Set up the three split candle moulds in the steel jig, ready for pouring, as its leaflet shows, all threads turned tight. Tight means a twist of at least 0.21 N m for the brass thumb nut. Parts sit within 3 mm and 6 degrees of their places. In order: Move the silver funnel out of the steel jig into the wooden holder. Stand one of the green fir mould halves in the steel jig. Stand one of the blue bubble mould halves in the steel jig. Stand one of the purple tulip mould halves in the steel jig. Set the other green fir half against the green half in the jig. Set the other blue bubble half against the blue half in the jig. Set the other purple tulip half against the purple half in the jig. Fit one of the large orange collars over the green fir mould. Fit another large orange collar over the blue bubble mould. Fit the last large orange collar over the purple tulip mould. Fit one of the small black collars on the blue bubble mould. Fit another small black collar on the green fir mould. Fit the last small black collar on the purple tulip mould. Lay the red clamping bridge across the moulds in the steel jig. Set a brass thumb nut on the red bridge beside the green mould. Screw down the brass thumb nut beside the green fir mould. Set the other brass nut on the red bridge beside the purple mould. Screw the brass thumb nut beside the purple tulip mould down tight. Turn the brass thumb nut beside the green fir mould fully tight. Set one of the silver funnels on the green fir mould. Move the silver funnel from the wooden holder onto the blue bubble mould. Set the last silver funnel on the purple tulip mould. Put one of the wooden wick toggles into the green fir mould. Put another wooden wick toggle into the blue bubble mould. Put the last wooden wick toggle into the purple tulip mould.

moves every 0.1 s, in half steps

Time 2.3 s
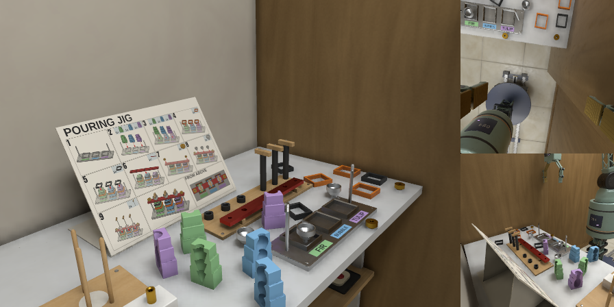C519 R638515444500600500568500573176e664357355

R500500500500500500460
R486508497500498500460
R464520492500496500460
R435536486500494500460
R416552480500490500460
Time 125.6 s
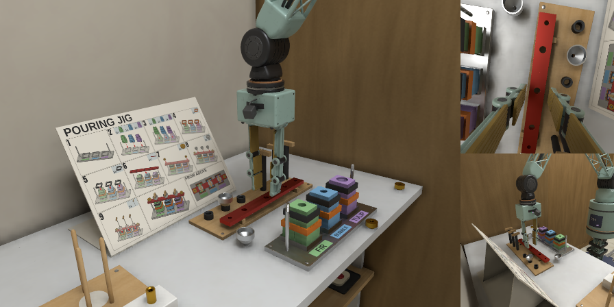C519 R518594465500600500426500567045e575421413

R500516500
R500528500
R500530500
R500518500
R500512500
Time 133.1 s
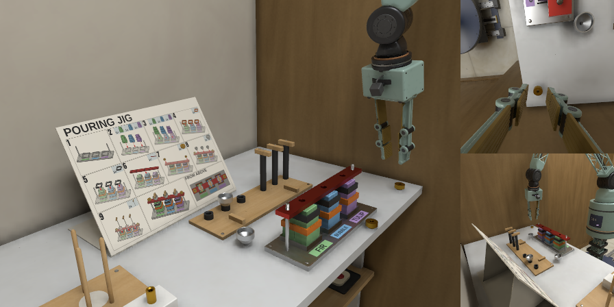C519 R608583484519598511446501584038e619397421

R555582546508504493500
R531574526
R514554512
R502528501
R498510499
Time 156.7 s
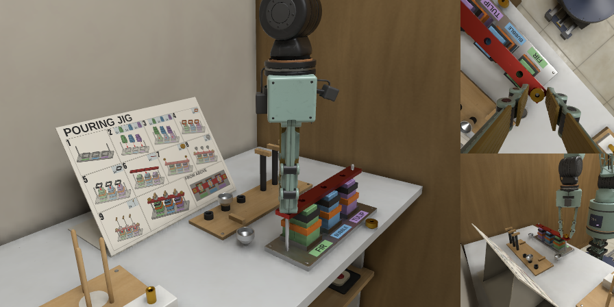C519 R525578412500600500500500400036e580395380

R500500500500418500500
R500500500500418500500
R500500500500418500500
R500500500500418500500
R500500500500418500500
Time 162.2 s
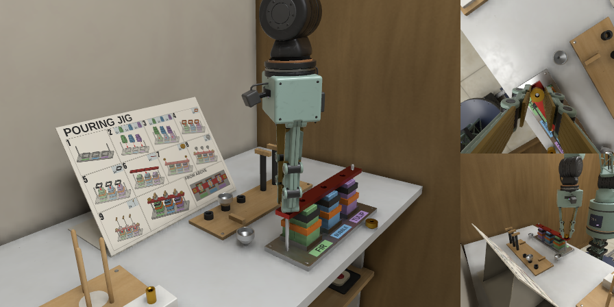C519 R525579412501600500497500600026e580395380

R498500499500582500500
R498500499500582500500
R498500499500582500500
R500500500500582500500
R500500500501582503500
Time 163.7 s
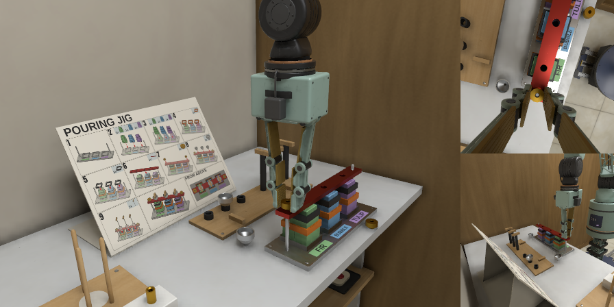C519 R525579412500600500576500435025e580395380

R500500500499580502500
R500500500499582502500
R500500500500582500500
R498500499500582500500
R498500499500582500500
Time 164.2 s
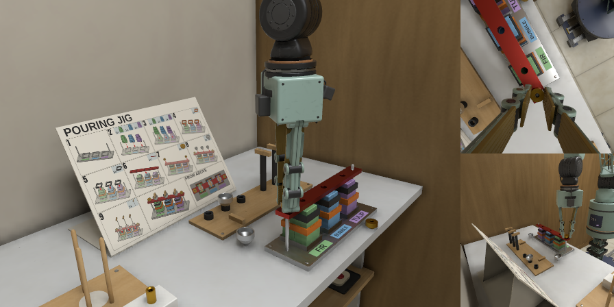C519 R525579412500600500509500400025e580395380

R498500499500582500500
R500500500500570500500
R499500502500538500500
hold
hold
R498500499500498500511
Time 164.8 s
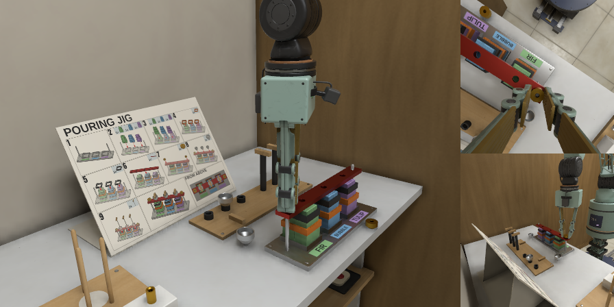C519 R525579412500600500469500405025e580395380

hold
hold
hold
R500500500500498500500
R500500500500472500500
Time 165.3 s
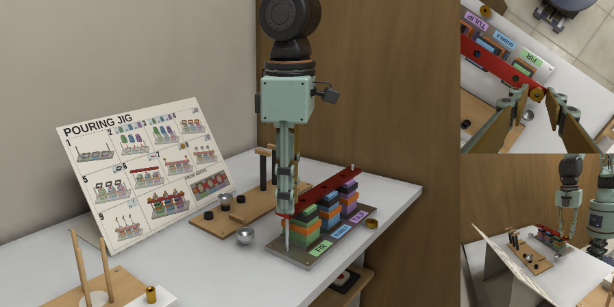C519 R524579412500600500471500404036e580395380

R500500500500440500500
R500500500500422500500
R500500500500418500500
R500500500500418500500
R500500500500418500500
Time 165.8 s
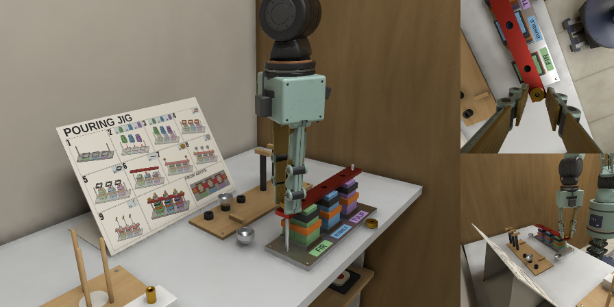C519 R524579412500600500537500407036e580395380

R500500500500418500500
R502500501500418500500
R502500501500418500500
R500500500500420500500
R498500499500418500500
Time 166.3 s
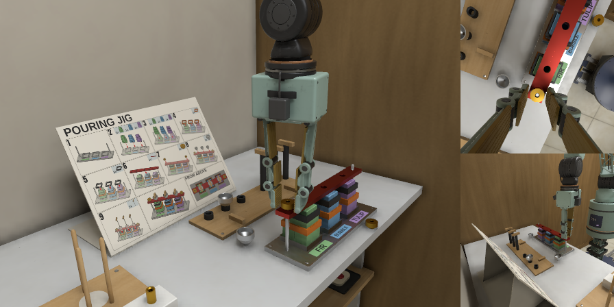C519 R525579412500600500591500459036e580395380

R500500500500418500500
R500500500500418500500
R500500500500420500500
R500500500500420500500
R500500500500418500500
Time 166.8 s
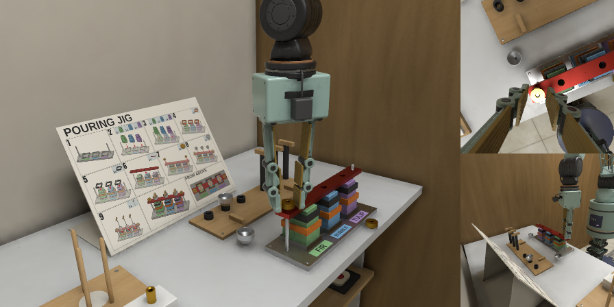C519 R524579412500600500594500534036e580395380

R500500500500418500500
R500500500500418500500
R500500500500418500500
R500500500501418498500
R500500500501418498500
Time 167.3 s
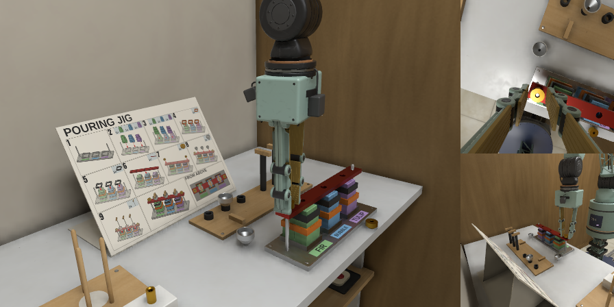C519 R524579412500600500544500590036e580395380

R500500500500418500500
R499500502500420500500
R500500500500418500500
R500500500500418500500
R500500500500418500500
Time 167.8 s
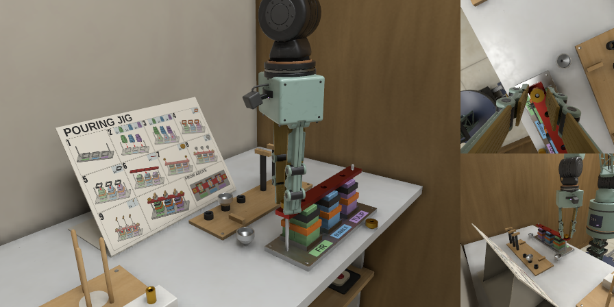C519 R524579412500600500469500595036e580395380

R500500500500418500500
R500500500500418500500
R500500500500420500500
R500500500500420500500
R500500500500418500500
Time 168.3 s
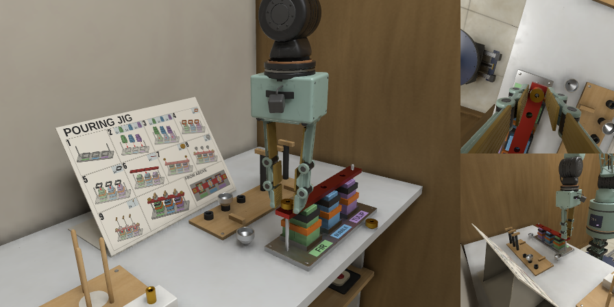C519 R524579412500600500412500547036e580395380

R500500500500418500500
R500500500500418500500
R500500500500420500500
R500500500500418500500
R500500500500418500500
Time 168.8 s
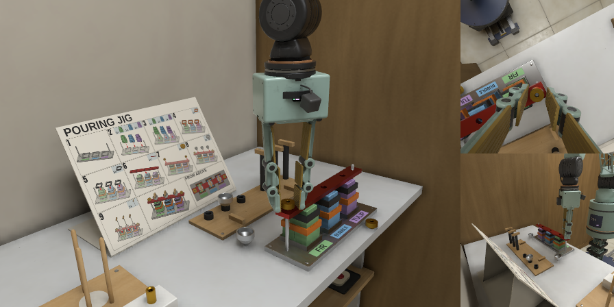C519 R524579412500600500404500472036e580395380

R500500500500418500500
R500500500500424500479
R500500500500454500500
R500500500500484500500
hold
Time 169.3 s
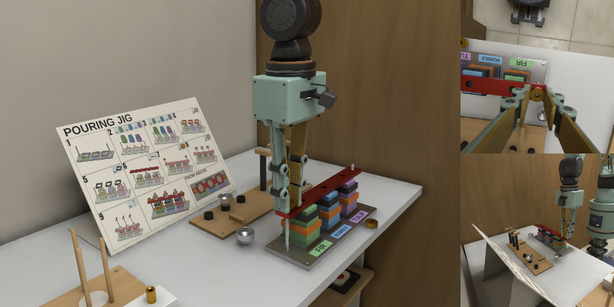C519 R524579412500600500431500427027e580395380

R500500500500506500500
R500500500500536500500
R500500500500566500500
R500500500500580500500
R500500500500582500500
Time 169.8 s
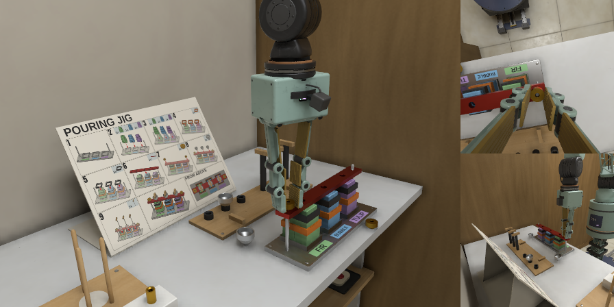C519 R525579412500600500408500461027e580395380

R500500500500582500500
R498500499500582500500
R498500499500582500500
R498500499499582502500
R500500500499580502500
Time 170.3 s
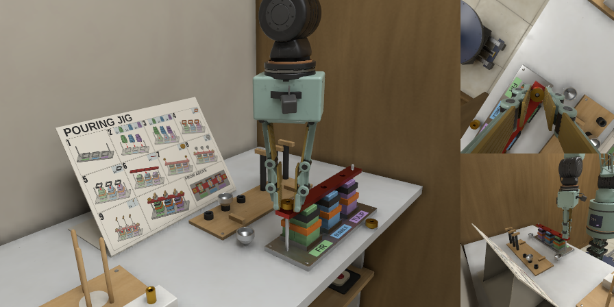C519 R525579412500600500407500536027e580395380

R498500499500582500500
R498500499500582500500
R498500499500582500500
R498500499499582502500
R498500499500582500500
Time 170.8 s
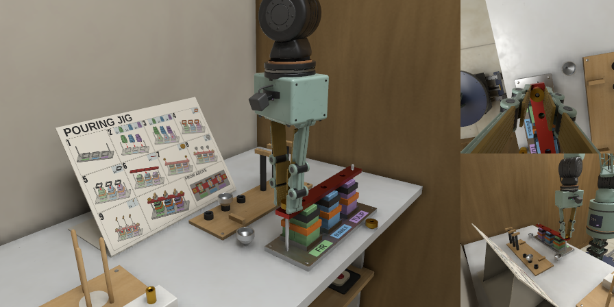C519 R525579412500600500458500591027e580395380

R498500499500580500500
R498500499502582501500
R497500501501582503500
R497500501499582502500
R497500501500582500500
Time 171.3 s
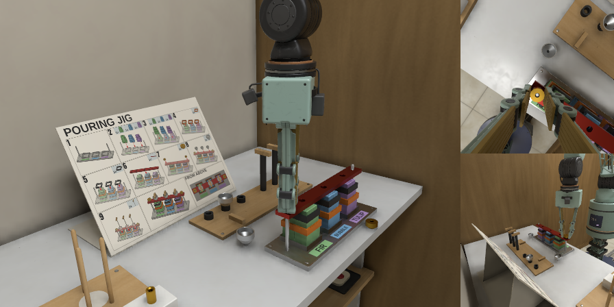C519 R525579412500600500533500594026e580395380

R498500499500582500500
R498500499500582500500
R499500502499580502500
R499500502499582502500
R499500502502582501500
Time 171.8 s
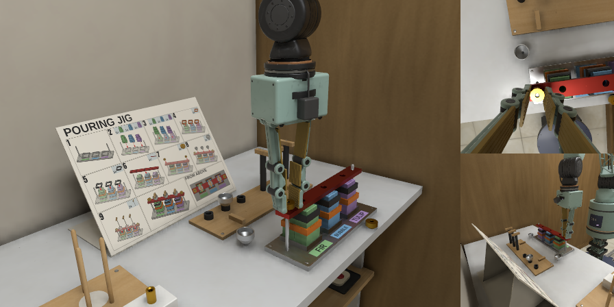C519 R525579412500600500590500545026e579395380

R498498499502582501500
R498498499500580500500
R499498502497582501500
R499498502499582502500
R499498502502582501500
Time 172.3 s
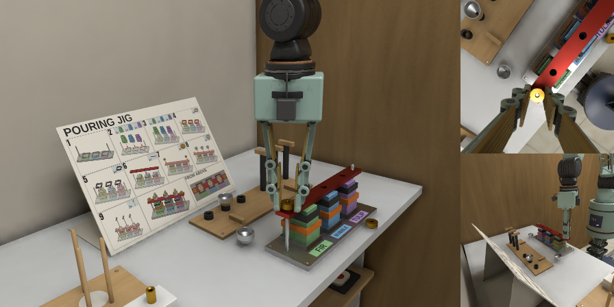C519 R525579412500600499595500470026e580396380

R500498500503582499500
R500498500500582500500
R500498500499580502500
R500498500500580500500
R500498500500582500500
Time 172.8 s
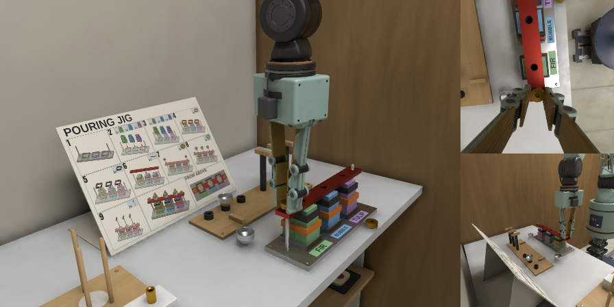C519 R525579412500600500548500412026e579395380

R500498500500582500500
R500498500500582500500
R500498500500582500500
R500498500500572500500
R500498500502542501500
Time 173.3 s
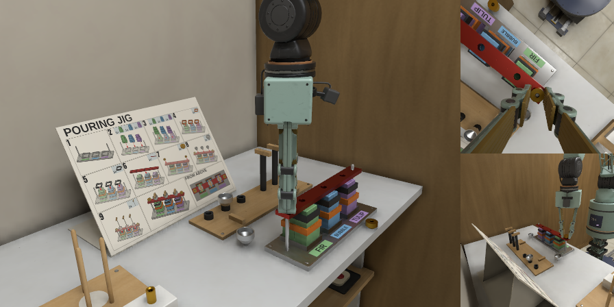C519 R525579412500600500475500403026e579395380

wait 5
R500496500
hold
hold
R500496500500500500510
hold
hold
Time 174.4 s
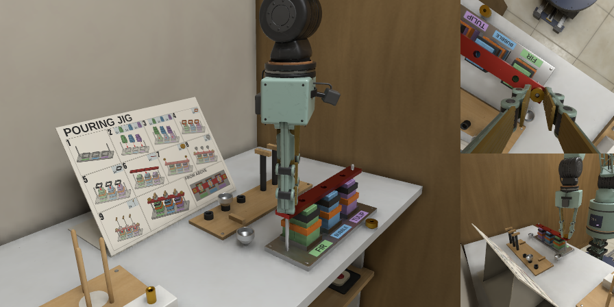C519 R525579412500600500470500405026e579395380

hold
hold
hold
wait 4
R500502500
hold
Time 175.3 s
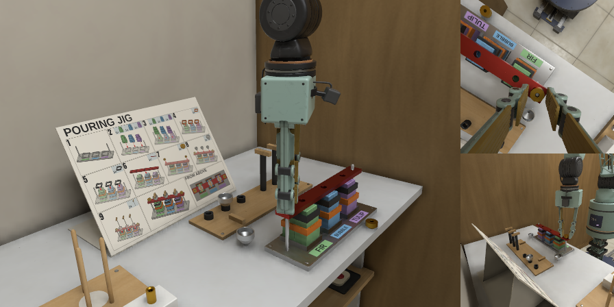C519 R524579412500600500470500405036e580395380

hold
hold
R502480501500498500500
R507462504500494500500
R526458512498478499500
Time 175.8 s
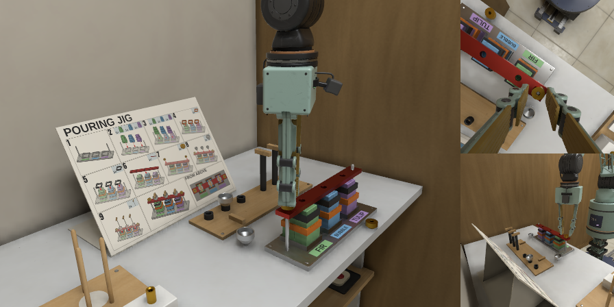C519 R526574413500600500474500404036e582393379

R541474520496460498500
R551488527496444498500
R554498527496436498500
R552504526497430496500
R548504524497428496500
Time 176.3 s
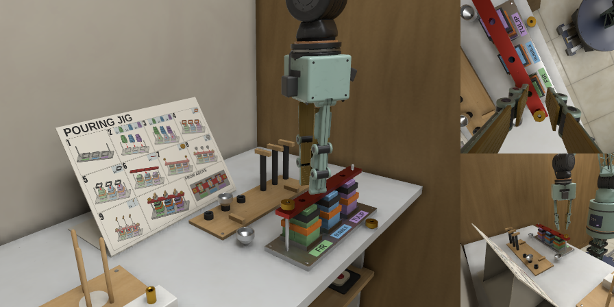C519 R539572419501600498530497404036e590389383

R545502522496426498500
R542502523496426498500
R540502522495426497500
R540504519495426497500
R540504519495428497500
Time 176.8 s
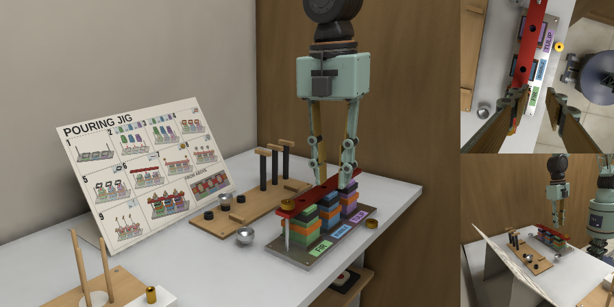C519 R550573425504600495584494446036e595389388

R540504519496428500503
R539506521496426500500
R541508520494426499500
R540510519493428501500
R541512522493428501500
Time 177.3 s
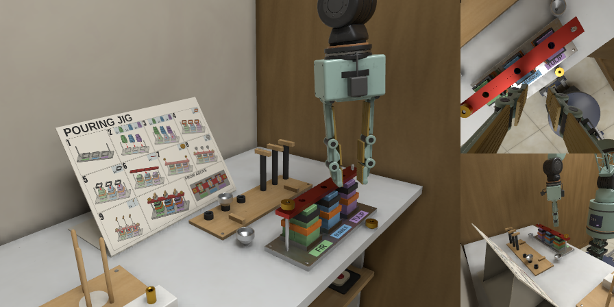C519 R561575431507600493599494512039e599389394

R544518524493426501500
R547528523493428501500
R550542525493434501500
R548554524495440502500
R540566519495454502500
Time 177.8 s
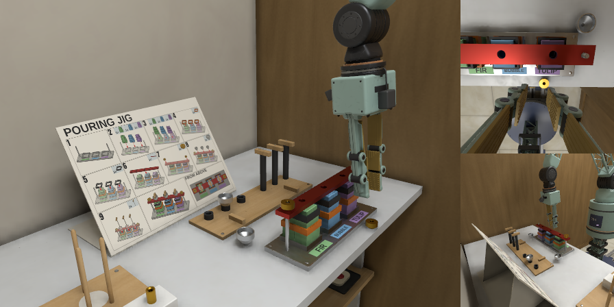C519 R574585437509599491574499567039e601394404

R531574514497470501500
R516566509500484500500
R505548503
R502524501
hold
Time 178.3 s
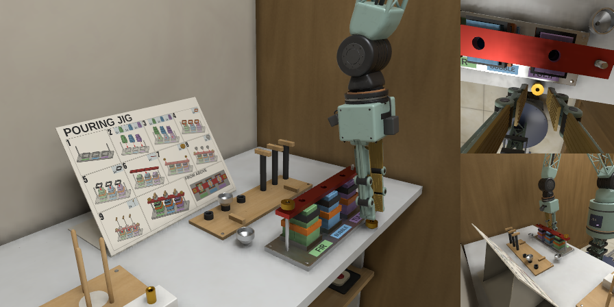C519 R577598438510599490567501574039e596404414

R500500500
hold
R500502500
R500516500
R500532500
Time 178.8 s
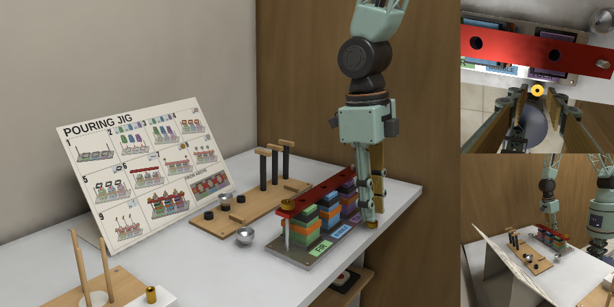C519 R577600438510599491567500574040e596405415

R500536500
R500524500500502500500
R500514500
R499508502
hold
